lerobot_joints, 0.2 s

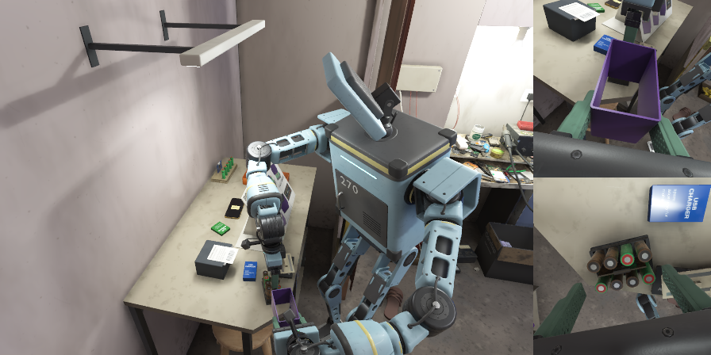R joints 103 8 -105 83 91 -74 94, 467 11 102, -1 2 -100, -33 -95 -1, 94. L joints 80 38 -71 56 -48 88 -99, 530 207 143, -27 -82 -50, -95 32 -1, 59. Torso joints 487. Base. Camera 833 641 973, -40 -73 -55, -87 49 -1
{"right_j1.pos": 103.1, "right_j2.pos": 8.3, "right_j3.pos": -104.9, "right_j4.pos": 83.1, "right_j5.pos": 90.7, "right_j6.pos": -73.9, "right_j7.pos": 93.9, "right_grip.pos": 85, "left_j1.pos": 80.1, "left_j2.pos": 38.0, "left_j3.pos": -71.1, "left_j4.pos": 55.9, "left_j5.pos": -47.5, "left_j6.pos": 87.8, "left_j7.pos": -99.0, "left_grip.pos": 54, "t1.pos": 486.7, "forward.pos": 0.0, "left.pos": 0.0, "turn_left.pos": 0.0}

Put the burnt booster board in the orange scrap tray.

{"right_j1.pos": 102.0, "right_j2.pos": 7.8, "right_j3.pos": -106.4, "right_j4.pos": 82.1, "right_j5.pos": 90.0, "right_j6.pos": -72.1, "right_j7.pos": 93.2, "right_grip.pos": 85, "left_j1.pos": 80.0, "left_j2.pos": 37.9, "left_j3.pos": -71.1, "left_j4.pos": 55.7, "left_j5.pos": -47.5, "left_j6.pos": 87.8, "left_j7.pos": -99.1, "left_grip.pos": 45, "t1.pos": 487.1, "forward.pos": 0.1, "left.pos": 0.0, "turn_left.pos": 0.0}
